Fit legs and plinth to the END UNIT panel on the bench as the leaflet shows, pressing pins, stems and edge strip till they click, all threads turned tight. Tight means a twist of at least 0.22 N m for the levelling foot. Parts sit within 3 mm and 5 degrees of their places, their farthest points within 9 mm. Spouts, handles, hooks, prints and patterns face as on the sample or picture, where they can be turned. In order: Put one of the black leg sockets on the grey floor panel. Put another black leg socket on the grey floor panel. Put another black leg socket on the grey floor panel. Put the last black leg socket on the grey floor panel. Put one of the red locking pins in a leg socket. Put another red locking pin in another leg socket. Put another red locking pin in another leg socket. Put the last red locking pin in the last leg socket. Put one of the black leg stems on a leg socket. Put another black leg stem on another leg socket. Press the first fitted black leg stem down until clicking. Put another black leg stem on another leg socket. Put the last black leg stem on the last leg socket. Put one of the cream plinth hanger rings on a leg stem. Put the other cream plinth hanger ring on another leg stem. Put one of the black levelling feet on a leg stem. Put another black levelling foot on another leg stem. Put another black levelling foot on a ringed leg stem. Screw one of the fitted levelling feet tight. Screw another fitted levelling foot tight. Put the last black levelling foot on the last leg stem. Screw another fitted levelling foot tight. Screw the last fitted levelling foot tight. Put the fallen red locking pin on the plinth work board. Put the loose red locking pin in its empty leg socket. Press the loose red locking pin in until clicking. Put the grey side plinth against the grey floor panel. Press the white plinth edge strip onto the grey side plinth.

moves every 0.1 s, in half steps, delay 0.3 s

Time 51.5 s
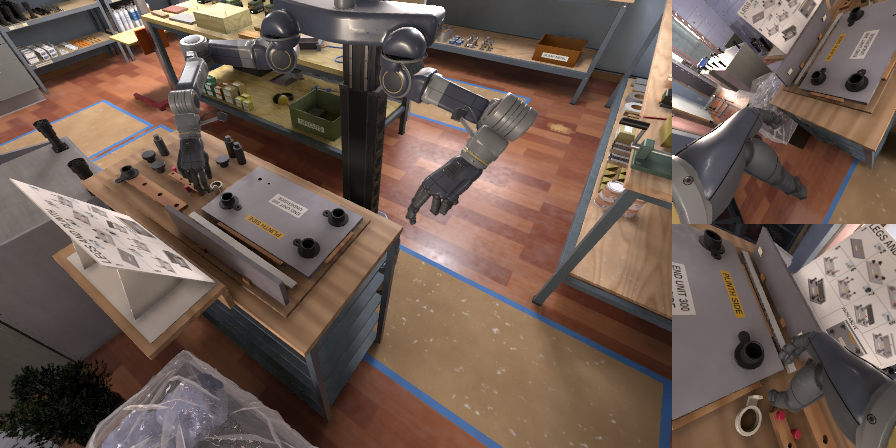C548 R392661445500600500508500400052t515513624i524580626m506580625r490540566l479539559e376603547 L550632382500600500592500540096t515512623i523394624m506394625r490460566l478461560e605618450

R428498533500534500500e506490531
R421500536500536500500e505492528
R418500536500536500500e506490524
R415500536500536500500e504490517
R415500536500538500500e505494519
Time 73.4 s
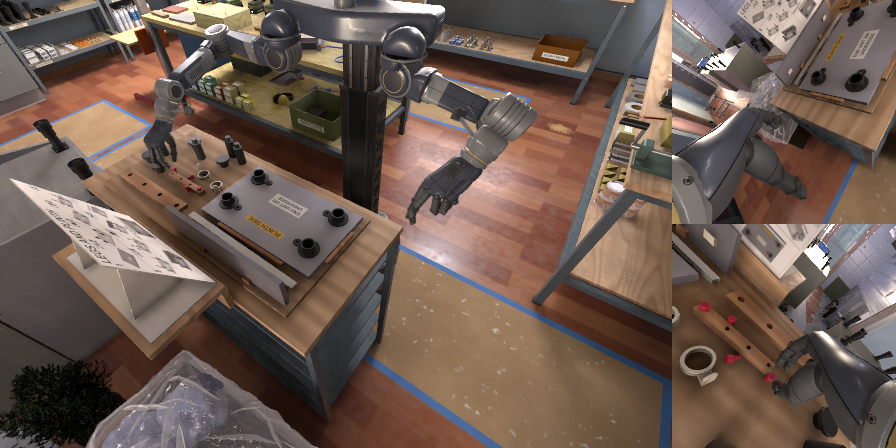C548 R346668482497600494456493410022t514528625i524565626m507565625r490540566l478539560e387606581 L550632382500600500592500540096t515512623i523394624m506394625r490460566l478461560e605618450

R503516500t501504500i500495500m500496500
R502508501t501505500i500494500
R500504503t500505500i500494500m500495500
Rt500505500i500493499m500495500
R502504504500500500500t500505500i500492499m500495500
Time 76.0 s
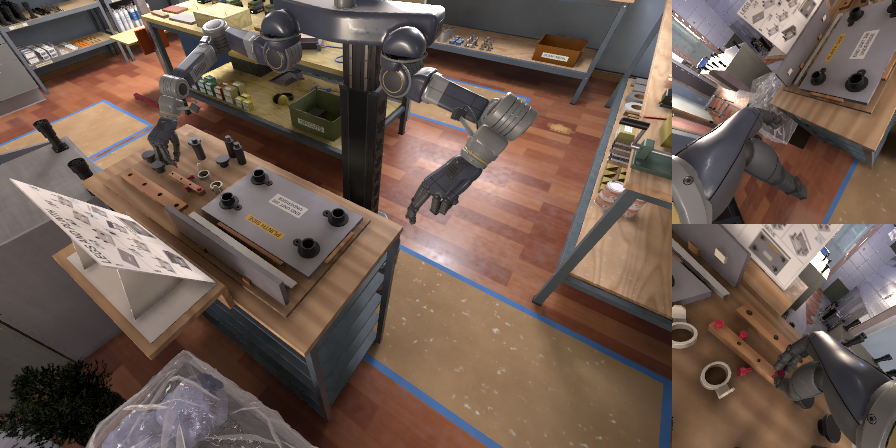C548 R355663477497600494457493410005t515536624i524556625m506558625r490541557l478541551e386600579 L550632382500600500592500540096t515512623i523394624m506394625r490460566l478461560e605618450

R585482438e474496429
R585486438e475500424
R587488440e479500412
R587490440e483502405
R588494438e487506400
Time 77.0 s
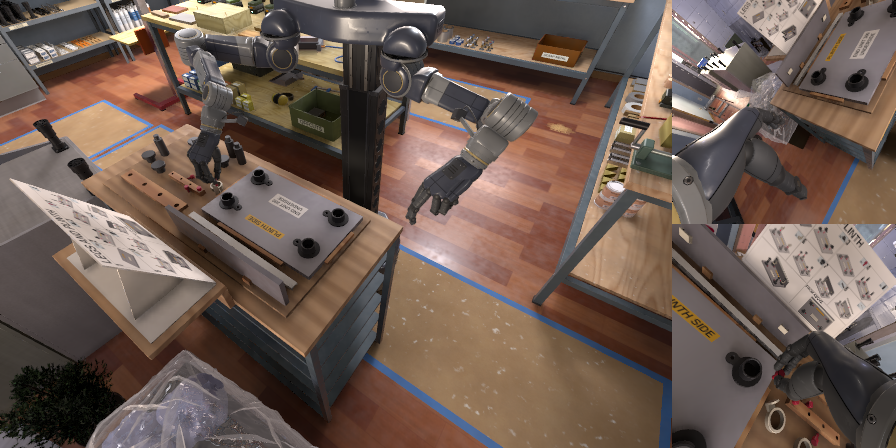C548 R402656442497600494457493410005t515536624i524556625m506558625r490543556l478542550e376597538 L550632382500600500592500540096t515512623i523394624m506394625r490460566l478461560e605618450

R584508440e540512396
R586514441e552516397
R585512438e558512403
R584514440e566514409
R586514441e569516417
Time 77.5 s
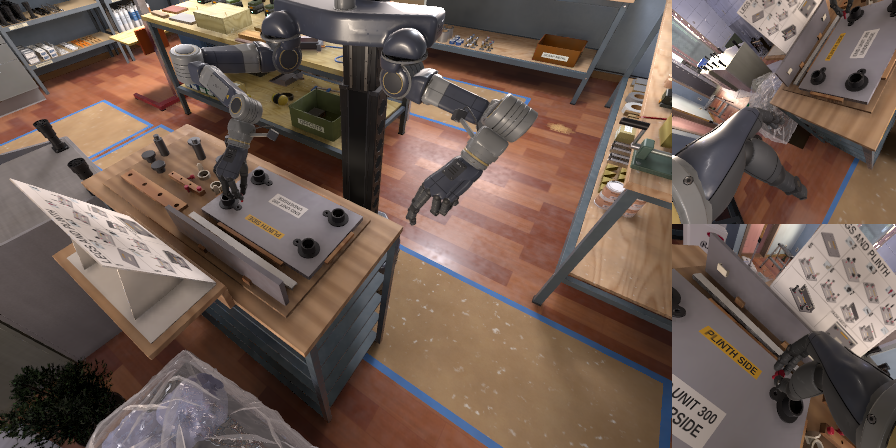C548 R426657425497600494456493410005t514536624i524556625m506558625r490543556l478542550e383598508 L550633382500600501592500540096t515512623i523394624m506394625r490460566l478461560e605618450

R584516443e572516427
R581514443e578514432
R576516446e576516443
R560514459
R542512472
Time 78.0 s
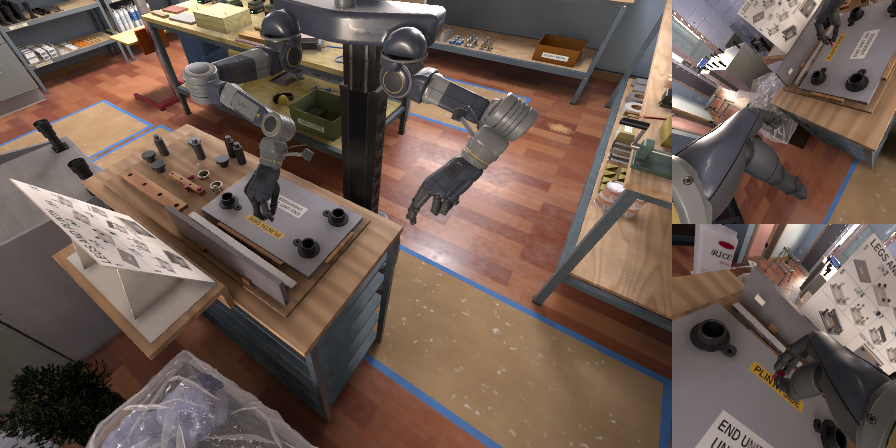C548 R450661407497600494456493410005t514536624i524556625m506558625r490543556l478542550e401602484 L550632382500600500592500540096t515512623i523394624m506394625r490460566l478461560e605618450

R524506484
R513504490
R507502495
R504500501
R502498501
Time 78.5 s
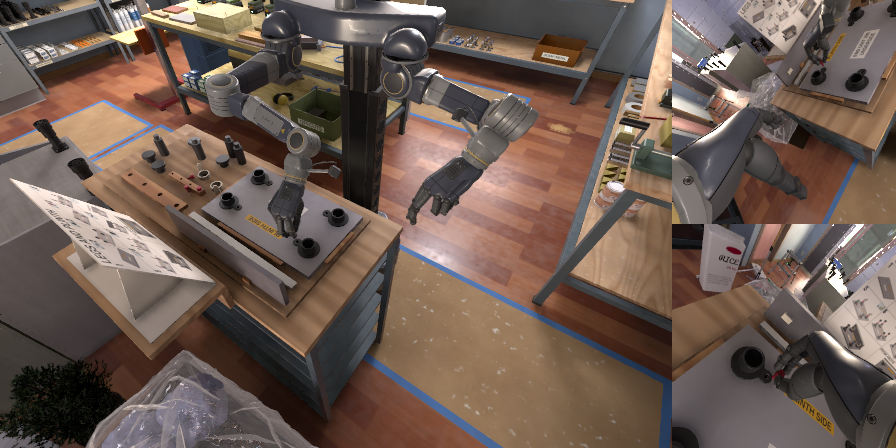C548 R464665396497600494456493410005t514536624i524556625m506558625r490543556l478542550e416605474 L550632382500600500592500540096t515512623i523394624m506394625r490460566l478461560e605618450

hold
hold
hold
hold
hold
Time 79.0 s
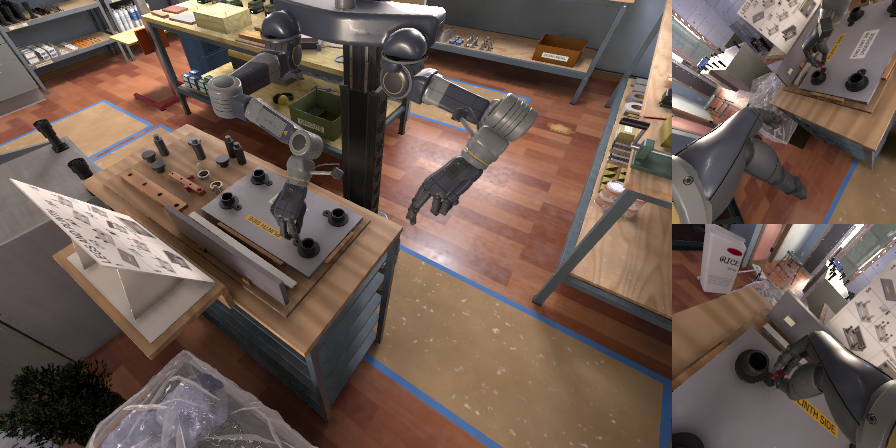C548 R466666395497600493457493410005t514536624i524556625m506558625r490543556l478542550e418606473 L550632382500600500592500540096t515512623i523394624m506394625r490460566l478461560e605618450

R496498505
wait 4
Rt501515495m500491496
hold
hold
R499502504500500497500t501520493i497489496m500489495
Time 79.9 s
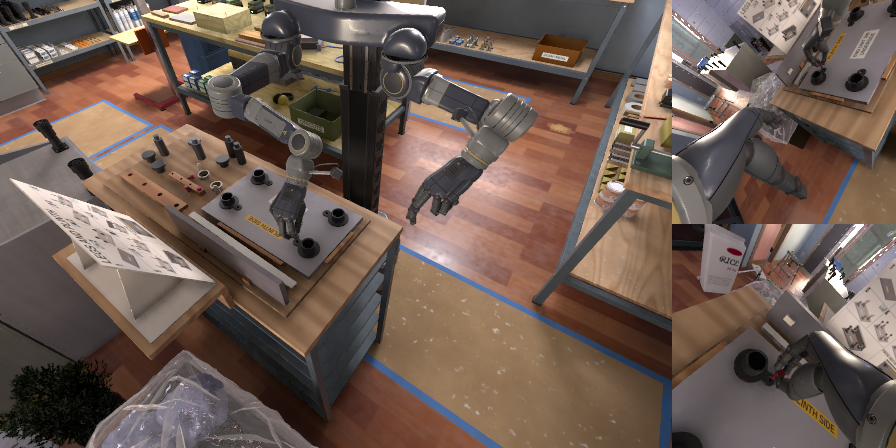C548 R465666396497600493457493410005t514536624i524556625m506558625r490543556l478542550e417606473 L550632382500600500592500540096t515512623i523394624m506394625r490460566l478461560e605618450

R499506504501500493500t501521492
R500508503501500493500
R500508503i498489495
R500510503500500497500
R500510503
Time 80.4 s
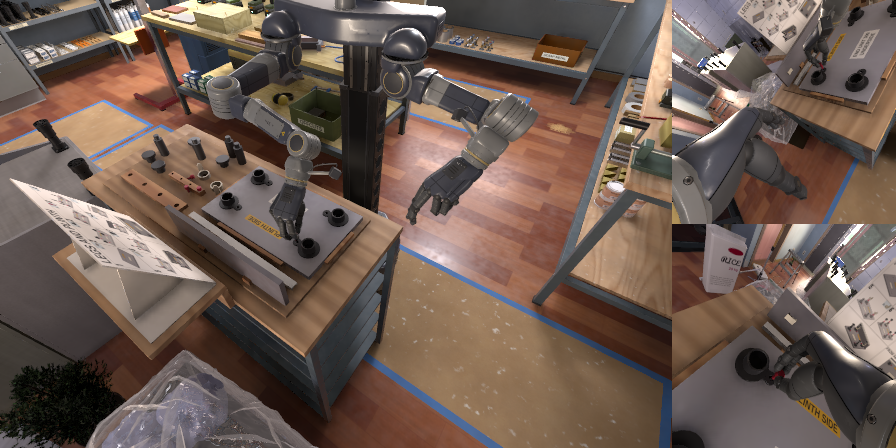C548 R465667396500600494456495410005t514536624i523555625m507558625r490543556l478542550e416607474 L550632382500600500592500540096t515512623i523394624m506394625r490460566l478461560e605618450

R497504503t503522491i498491496m498488494
hold
hold
Rt505521492
R500500503
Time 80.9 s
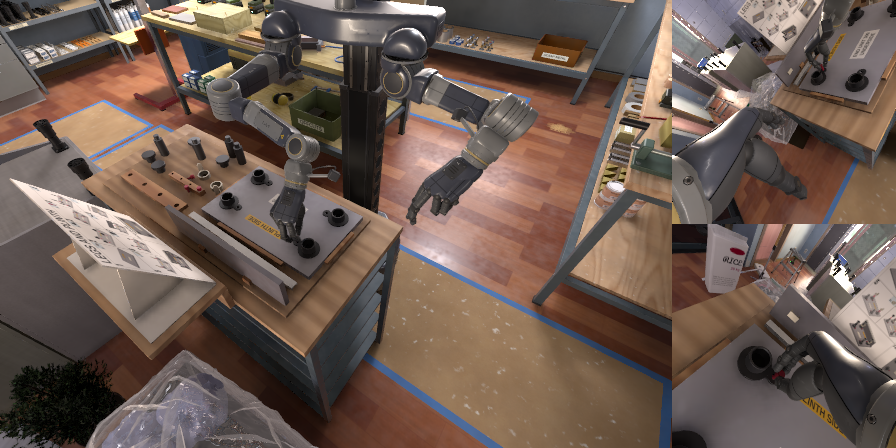C548 R466669396502600494456495410005t513536624i524553624m506558625r490543556l478542550e416609474 L550632382500600500592500540096t515512623i523394624m506394625r490460566l478461560e605618450

R500504503
R497508503
R497512503
R499514504e504500498
R499518504
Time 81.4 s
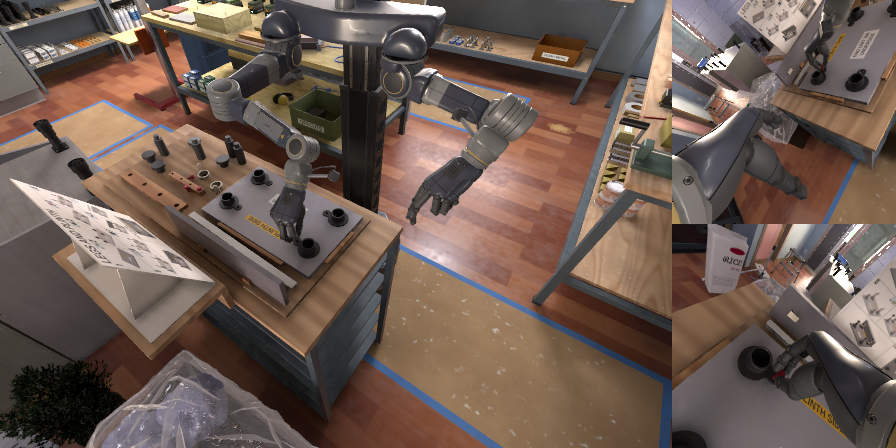C548 R466669396502600494456495410004t514536624i524554625m505558625r490543556l478542550e416609474 L550632382500600500592500540096t515512623i523394624m506394625r490460566l478461560e605618450

R497518503
R497512503
hold
hold
R497506503
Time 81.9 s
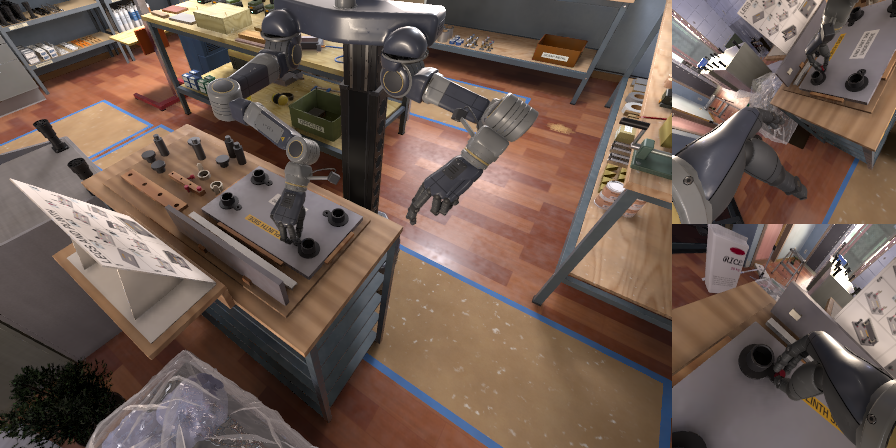C548 R466671396502600494456495410004t514536624i524553624m505558625r490543556l478542550e416609474 L550632382500600500592500540096t515512623i523394624m506394625r490460566l478461560e605618450

R499502502t503516495i498494498m500491496
R499500502t501506498i499498499m500497498
R500496503t500499500i500501500m500501500
Rt500498500i500502500m500502500
Rt500497500i500503500m500503500
Rt500497500i500504500m500504500
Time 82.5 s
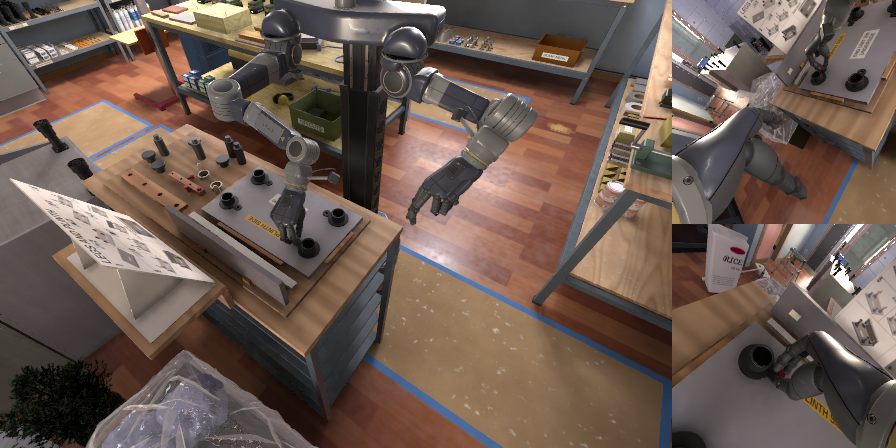C548 R466671396502600494456495410005t514536624i524554625m506558625r490543556l478542550e416609474 L550632382500600500592500540096t515512623i523394624m506394625r490460566l478461560e605618450

R499496502t501496500i500508500m500505500r500500503l501498502
R499486502m500503500r500499503l501498505
R497474503t501497500i500505501m501502500r500498507l500499504
R489470509500496500500r500499503l500499506
R480474515500492500500i499501500r500500502
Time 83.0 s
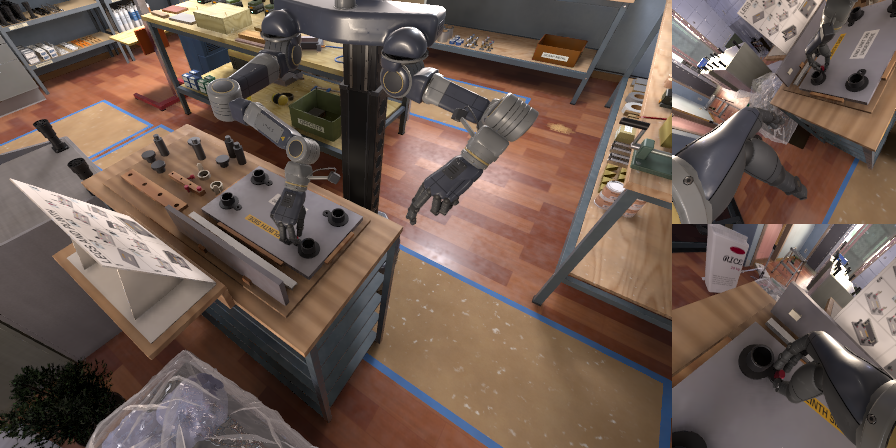C548 R466671396502600494456495410015t514531624i524560625m506563625r490542556l478541551e416609474 L550632382500600500592500540096t515512623i523394624m506394625r490460566l478461560e605618450

R466484521500490500500r500500502l501500504e460486524
R456492528499488502500
R457496529499484502500r500500502
R458496528500480500500r500500502
R445494535500472500500e440494554
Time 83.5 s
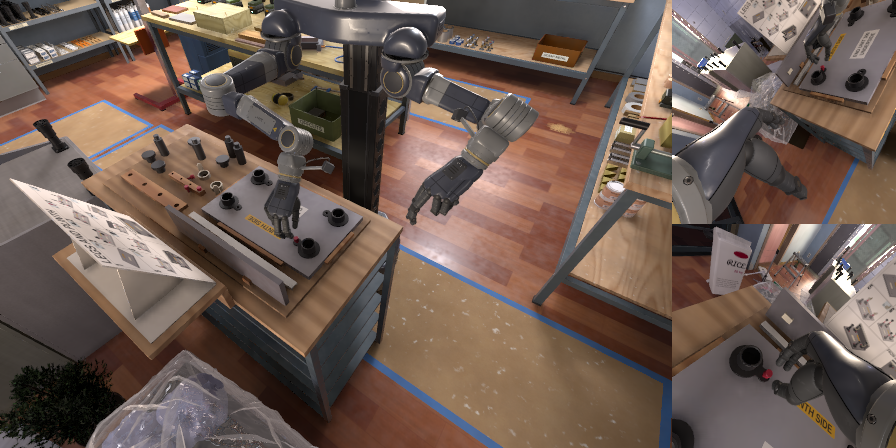C548 R461665398502600494461495408022t515528624i524565625m506565625r490541562l478539559e410605477 L550632382500600500592500540096t515512623i523394624m506394625r490460566l478461560e605618450

R429490545500466500500e427492575 Le498498499
R418490551500464500500r500499501e425492586
R414490553500464500500e433494593
R414490553499464502500e443496596
R415488552499464502500e455498595 Le500498500
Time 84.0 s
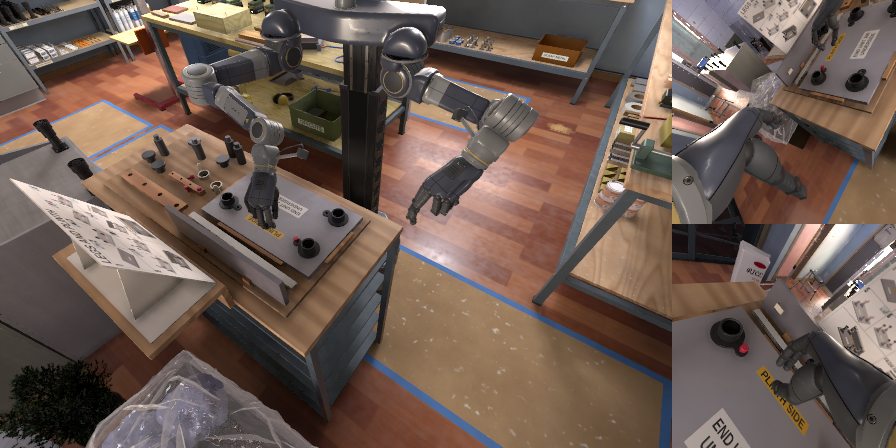C548 R447663407502600494483495402022t515528624i523565625m506565625r490541565l479539560e393604492 L550632382500600500592500540096t515512623i523394624m506394625r490460566l478461560e605618450

R415490552500464500500e464504590
R414490553500462500500
R414492553499462502500
R414494553500462503500
R414500553502462501500
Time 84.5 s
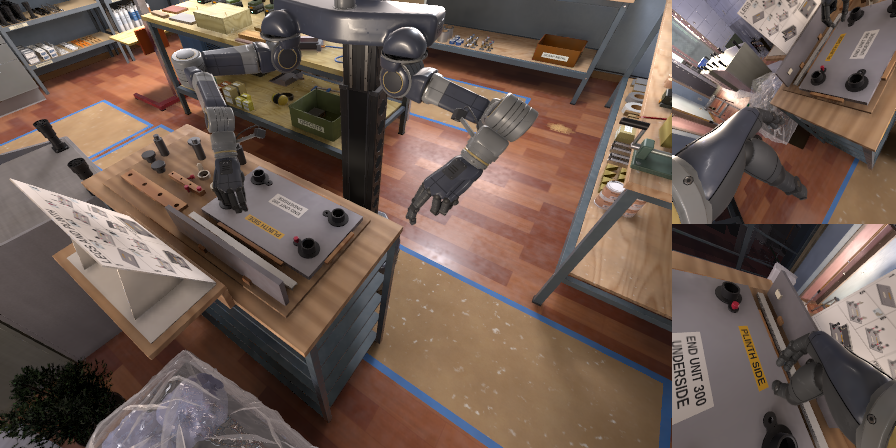C548 R423661421503600494516494402022t515528624i523565625m506565625r490540566l479539560e379603518 L550632382500600500592500540096t515512623i523394624m506394625r490460566l478461560e605618450

R417504553500462500500e501538540
R417508553499462502500e503528528
R415510552499462502500e503520515
R415514552499462502500e503518503
R418516551499462502500e502510491
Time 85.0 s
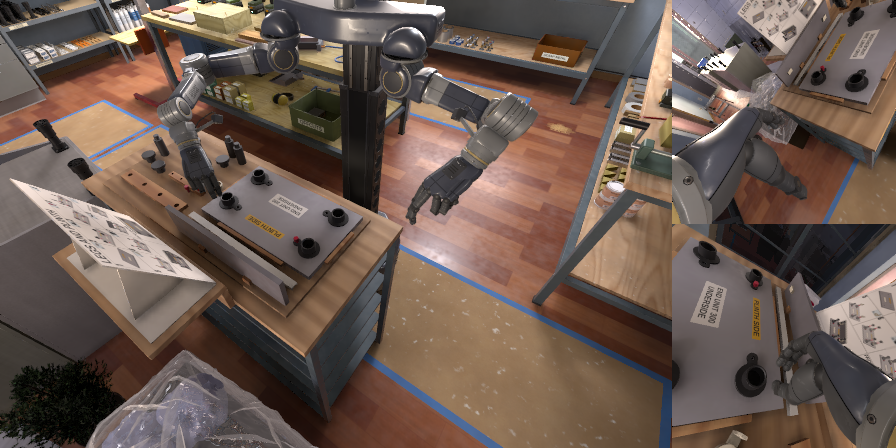C548 R399660435505600495549494413022t515528624i523565625m506565625r490540566l479539560e376614536 L550632382500600500592500540096t515512623i523394624m506394625r490460566l478461560e605617450

R421518548499464502500e501502483
R426520545500468503500e501498474
R442516538502474501500e502496473
R460510526500482500500e502498476
R476508516499490502500e500498484
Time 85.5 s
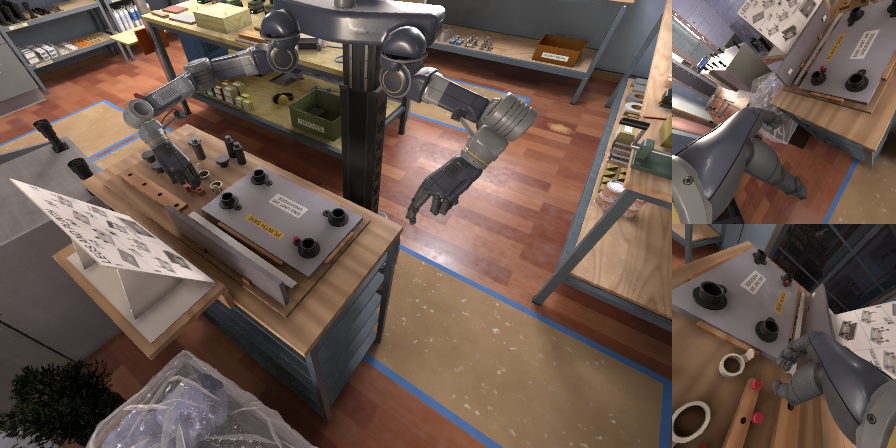C548 R376664449506600495576492435022t515528624i523565625m506565625r490540566l479539560e377617537 L550632382500600500592500540096t515512623i523394624m506394625r490460566l478461560e605617450

R487506510500494503500
R492502506502496501500
R496500505
hold
hold
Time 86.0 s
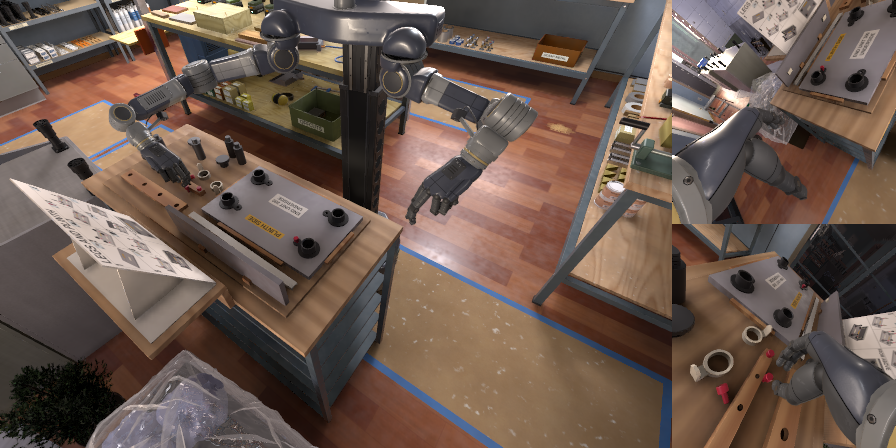C548 R366667455506600496585493448022t515528624i523565625m506565625r490540566l479539560e377617533 L550632382500600500592500540096t515512623i523394624m506394625r490460566l478461560e605618450

hold
hold
hold
R502500501
hold
hold
R502498501
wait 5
R503506505
R505512507
R504518508
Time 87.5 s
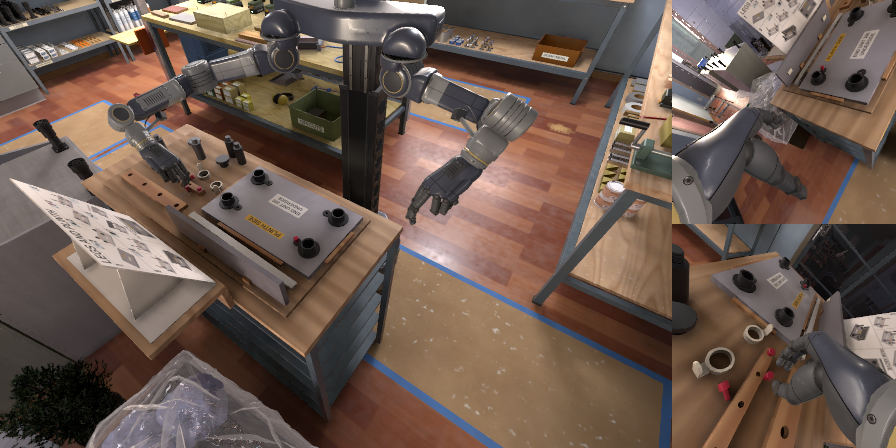C548 R365667455506600496585493448022t515528624i523565625m506565625r490540566l479539560e377617532 L550632382500600500592500540096t515512623i523394624m506394625r490460566l478461560e605618450

R505524509
R505522507
R502514504t500504500i500497500m500496500
R500508503t500505500
R502504501t500505500i500496500m500495500
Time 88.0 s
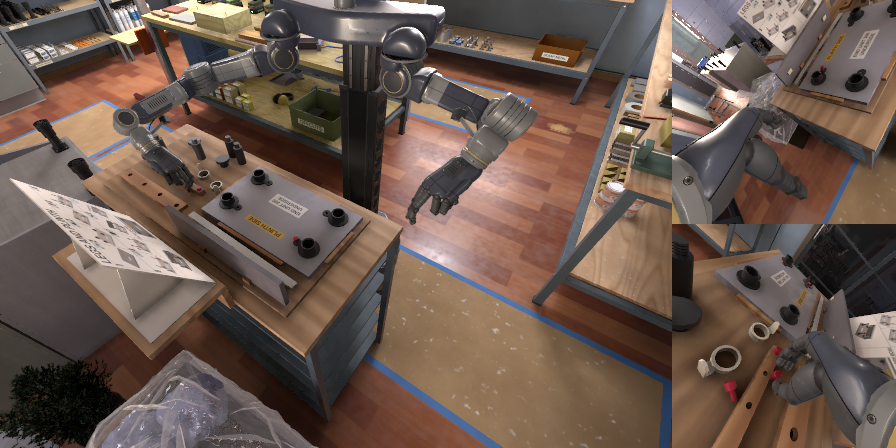C548 R366672457506600496585493448022t515528624i523565625m506565625r490540566l479539560e378619534 L550632382500600500592500540096t515512623i523394624m506394625r490460566l478461560e605618450

Rt500505500i500496500m500495500
Rt500504500i500496500m500495500
Rt500502500i500496500m500498500
Rt500499500i500495500m500501500
Ri500494500
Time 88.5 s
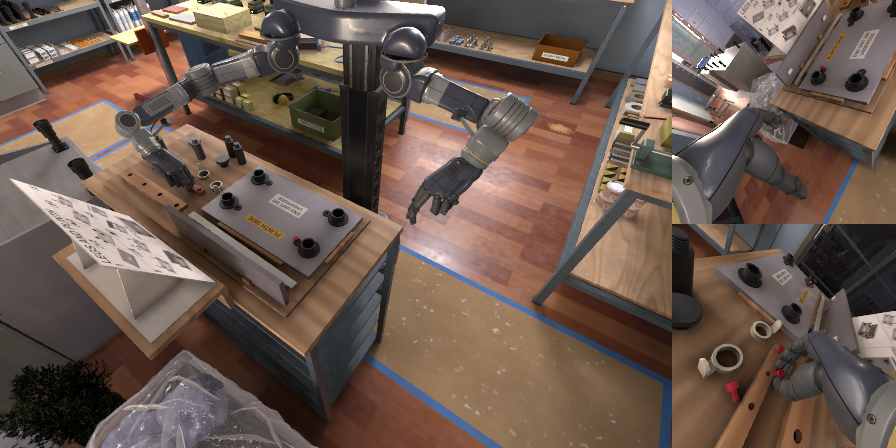C548 R367673456506600496585493448011t515534625i524561625m507559625r490540566l479539560e378621534 L550632382500600500592500540096t515512623i523394624m506394625r490460566l478461560e605618450

Ri500494500
Ri500492499
Rt501506498i499496498m500497499
Rt501513496i498495497m499494498r500501498l500500498
Rt502519493i497492496m499492496r500500497
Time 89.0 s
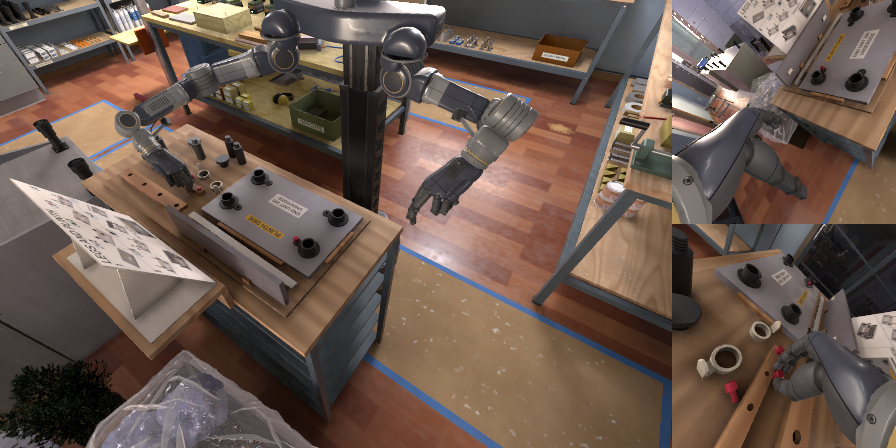C548 R367673456506600496585493448011t515533625i524557627m507560626r490540566l479539560e378621534 L550632382500600500592500540096t515512623i523394624m506394625r490460566l478461560e605618450

Rt502518494i498490496r500500497l501500497
Rt502516495r500500497
R497500503m500493497r500500497l501501498
R499490504r500500497l500500498
R500478503m500492497r500500497l500500498
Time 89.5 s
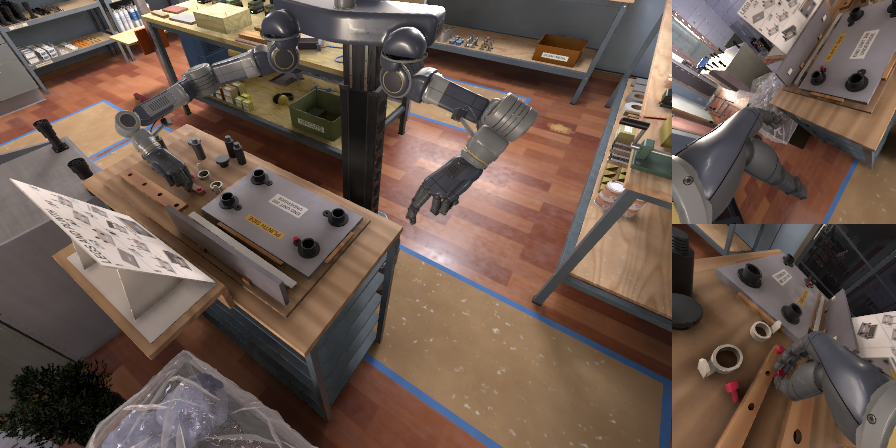C548 R367673456506600496585493448006t515536624i524556625m506558625r490540563l479539557e378621534 L550632382500600500592500540096t515512623i523394624m506394625r490460566l478461560e605618450

R504464501
R511456499r500501497l500501498e496474507
R531454494500508500500
R550460490500518500500
R564464486500524500500i497492497r500501499l500501498
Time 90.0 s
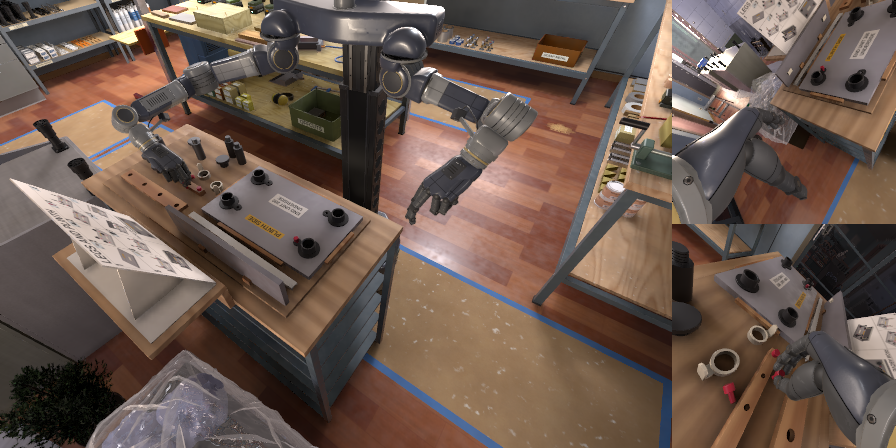C548 R367668456506600496585493448005t515536624i525555625m506558625r490540559l479540554e377619534 L550632382500600500592500540096t515512623i523394624m506394625r490460566l478461560e605618450

R568468484500524500500
R562478484498520499500e499492523
R553486487498518499500r499501499
R561492486500522500500t501511497i499494498m500495498
R575494482500530500500r500501499
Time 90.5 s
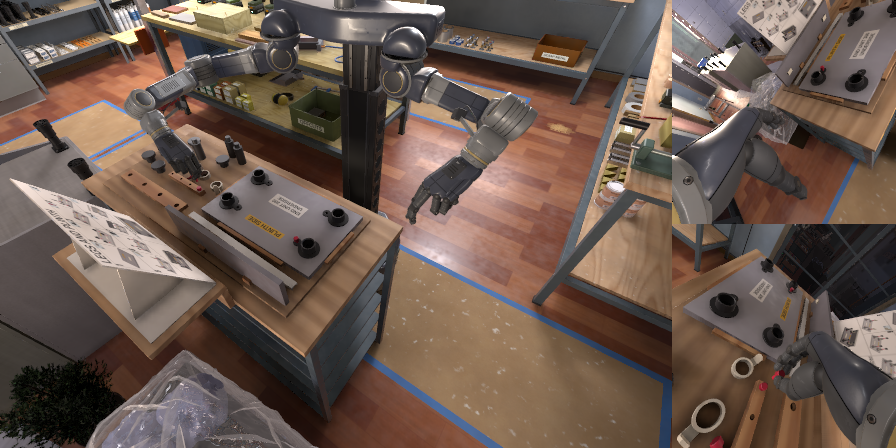C548 R382658453504600496575494434006t515536624i524556625m506558625r490541557l478542551e377616542 L550632382500600500592500540096t515512623i523394624m506394625r490460566l478461560e605617450

R589494478498534499500e499488507
R599494476498536499500t501511496m500494497e496470499
R601496475500536500500t501512496i498493498e494458479
R601500475500536500500t501514495i498493497m499493496e495450459
R603504474498536499500t502515495i498492497
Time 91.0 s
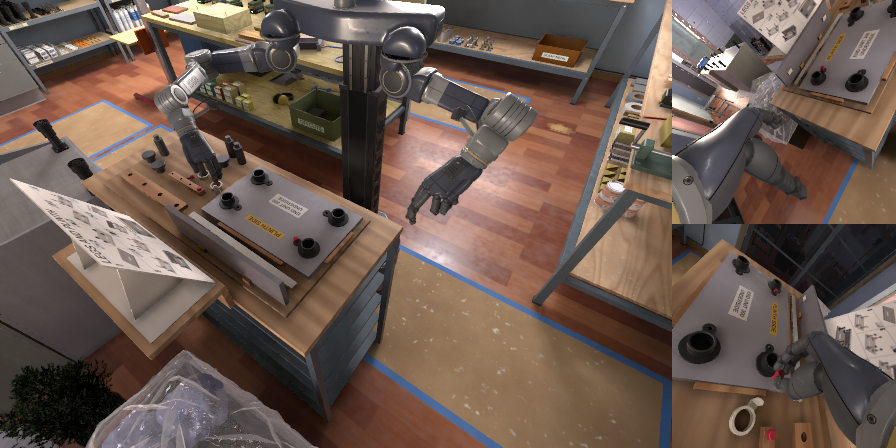C548 R402656447503600494555493417006t515536624i524556625m506558625r490543556l478542551e377614547 L550632382500600500592500540096t515512623i523394624m506394625r490460566l478461560e605617450

R601506475498538499500t502516494m499492497
R601508475500538497500
R600510474500538497500i498492497
R598510473498538499500
R600510474497538500500
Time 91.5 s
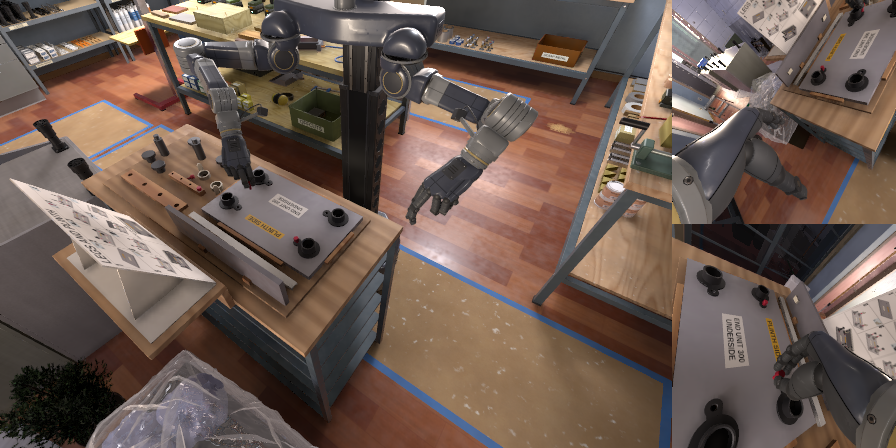C548 R430657439501600494525494403005t515536624i524555625m506558625r490543556l478542551e376601534 L550632382500600500592500540096t515512623i523394624m506394625r490460566l478461560e605618450

R600510474497538500500e570520366
R600512474500536500500e584514372
R597512474500536500500e599512382
R592512478500534500500e605514400
R579512483500530500500e594518425
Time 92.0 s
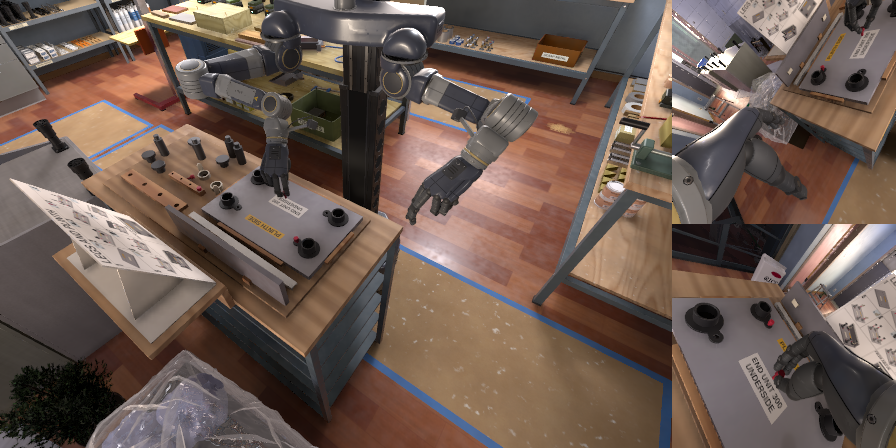C548 R458661432499600493490493401005t515537624i524555626m505558625r490543556l478542551e387605500 L550632382500600500592500540096t515512623i523394624m506394625r490460566l478461560e605618450

R567510485498524499500e582514446
R553512490498518499500
R540510492500514500500
R528506495500510500500
R518504497500506500500
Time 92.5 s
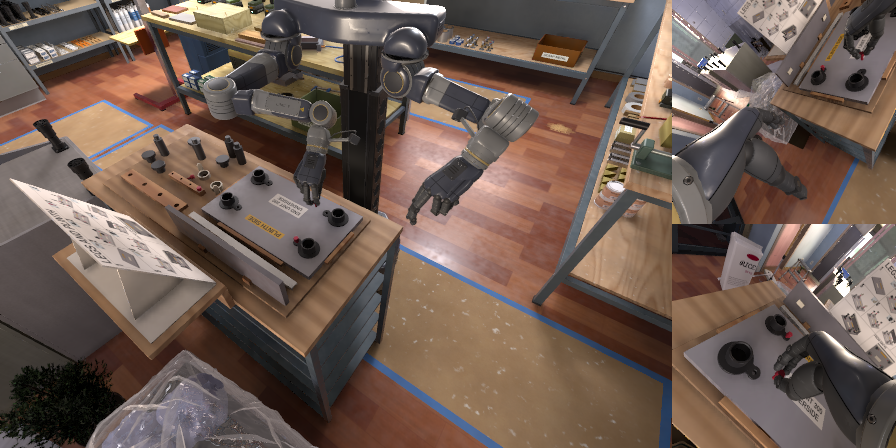C548 R480664425497600493463493407005t515536624i524555626m505558625r490543556l478542551e413608476 L550632382500600500592500540096t515512623i523394624m506394625r490460566l478461560e605617450

R510502501
R504500501498502499500
Rt501515495m500492496
hold
hold
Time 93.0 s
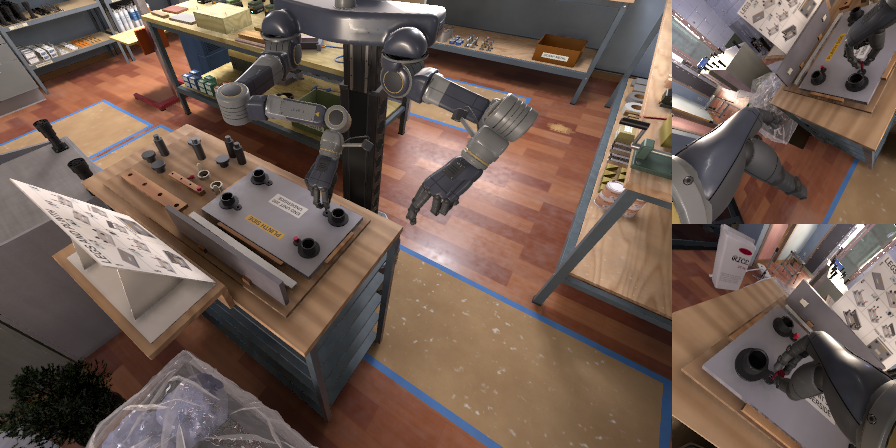C548 R486666424497600494457493410005t515536624i524555626m505558625r490543556l478542551e423611471 L550632382500600500592500540096t515512623i523394624m506394625r490460566l478461560e605617450

hold
hold
R497498503
hold
hold
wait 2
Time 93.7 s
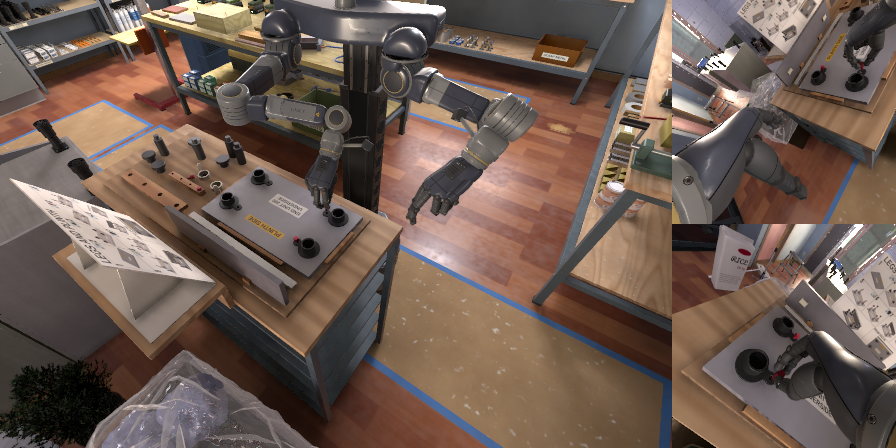C548 R486666424497600493456493410005t514536624i524555625m506558625r490543556l478542551e423611471 L550632382500600500592500540096t515512623i523394624m506394625r490460566l478461560e605617450

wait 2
R499500504500500497500t502520492i497490496m500490495
R497502503499500494500t502521492i497489496
R497504500498500490500i497488495m500489494
R499506502499500489500
R497508503499500492500
R499508502
R500508503
